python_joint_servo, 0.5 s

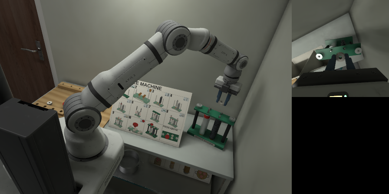R joints 47 48 68 0 64 -28, 520 -489 255, 0 1 -100, -33 -94 -1, 29. Torso joints 597. Base. Camera -367 -355 814, 78 24 -57, 33 -94 6
arm.servo_j([0.818, 0.837, 1.187, 0.007, 1.123, -0.485])
arm.gripper.move(0.029)
torso.move(0.597)
base.move(0.000, 0.000, 0.000)

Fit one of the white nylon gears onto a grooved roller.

arm.servo_j([0.834, 0.926, 1.137, 0.009, 1.081, -0.531])
arm.gripper.move(0.000)
